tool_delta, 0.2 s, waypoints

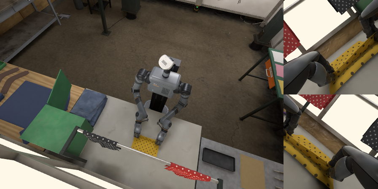R 31 1439 364, -8 85 -53, -14 -53 -84, 0, tips 17 39 123, 24 49 125, 6 47 125, -13 47 121. L 219 1441 305, -24 85 -47, 37 52 76, 0, tips 16 -40 123, 24 -51 125, 6 -49 125, -13 -48 121. Base. Camera 2290, 4 86 51, 100 -5 0

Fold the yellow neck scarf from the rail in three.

R500501499t503526487i499485493m500496496r499506500 L500500500500500500500t504473487i499516492m500506495r500495500 B500500500
